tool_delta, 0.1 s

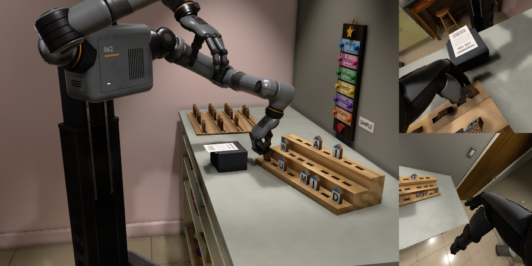R 21 160 1129, 0 100 0, 77 0 -64, 96, tips 17 -13 122, 29 106 123, 6 107 125, -18 107 121. L 234 508 1397, 26 93 26, 88 -34 32, 7, tips 17 -35 123, 24 -58 125, 6 -58 124, -14 -43 56. Base. Camera 1400, 0 30 95, 100 1 0

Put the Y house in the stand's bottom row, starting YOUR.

R501500500t500500500 L497497502504497499493t505475490i499515494m500509496r500500500 B500500500
